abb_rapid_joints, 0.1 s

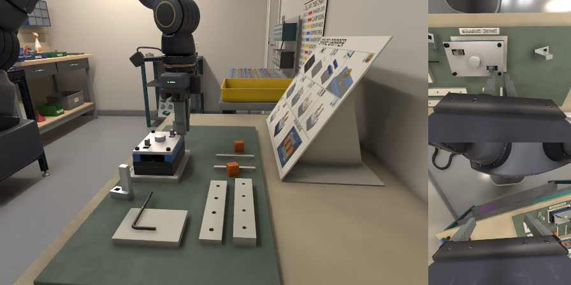R joints -48 -4 -9 113 -16 84 43, 274 -121 320, 0 0 -100, 0 100 0, 110. L joints 18 31 6 103 -32 47 16, 450 315 83, 0 0 -100, -13 99 0, 17. Torso joints 535. Base. Camera 693 -208 266, -29 89 -36, 95 31 -1
T_ROB_R: MoveAbsJ [-48.0,-3.7,-8.8,113.2,-16.0,83.8,42.9], vmax, fine, tool0;
T_ROB_R: g_MoveTo 110.0;
T_ROB_L: MoveAbsJ [17.5,30.8,5.5,102.6,-31.7,46.7,16.5], vmax, fine, tool0;
T_ROB_L: g_MoveTo 17.2;
Set_torso [535.3];
Set_base [0.0,0.0,0.0];

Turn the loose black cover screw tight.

T_ROB_L: g_MoveTo 12.1;
Set_base [-0.2,0.1,0.0];
